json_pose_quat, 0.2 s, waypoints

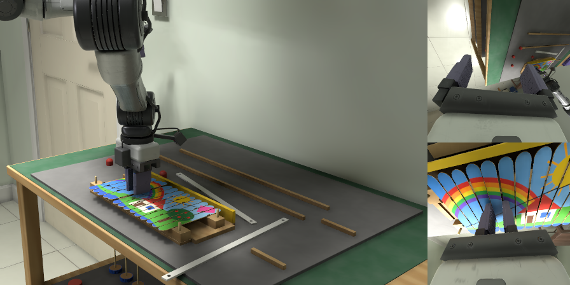R 66 -228 45, 0 0 -100, 28 -96 0, 17. L 223 330 235, 10 -38 -92, 22 -89 40, 94. Base. Camera -268 -1322 492, 41 87 -29, 91 -42 1
{"right": {"position": [0.066, -0.228, 0.045], "rotation": [0.001, -0.990, -0.140, 0.001], "gripper": 0.017}, "left": {"position": [0.223, 0.330, 0.235], "rotation": [0.201, 0.972, 0.120, 0.028], "gripper": 0.094}, "base": [0.000, 0.000, 0.000]}

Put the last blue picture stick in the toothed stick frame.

{"right": {"position": [0.066, -0.228, 0.044], "gripper": 0.023}, "left": {"position": [0.223, 0.329, 0.235], "rotation": [0.198, 0.973, 0.118, 0.028]}}
